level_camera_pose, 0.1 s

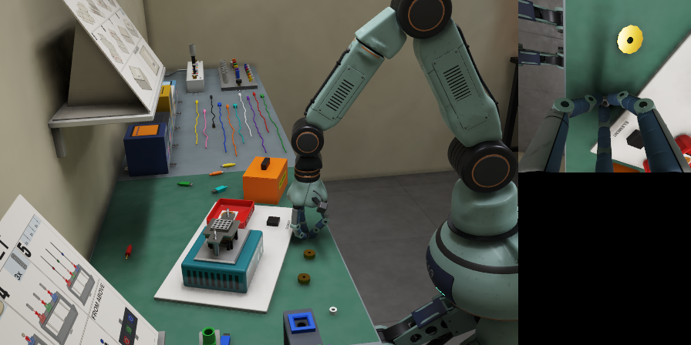R 91 655 1055, -1 100 0, -97 0 23, 9, tips 0 -12 146, 11 6 146, -11 6 145. Base. Camera 1469, -2 42 91, 100 4 0
R523664514499600500403500523009t500500500i500500500m500500500 B500500500

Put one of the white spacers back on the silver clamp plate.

R523662514499600500403499523000t500507497i490495495m509495495
